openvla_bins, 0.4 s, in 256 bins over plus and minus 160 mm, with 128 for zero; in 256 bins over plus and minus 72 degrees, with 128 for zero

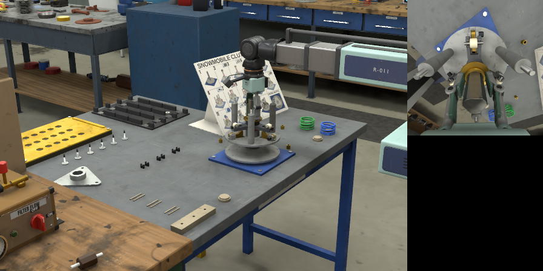R 168 -74 1922, 2 93 36, -36 -33 87, 42. Base. Camera 795, -2 -93 -36

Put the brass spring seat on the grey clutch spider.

128 128 128 128 128 128 195 128 128 128
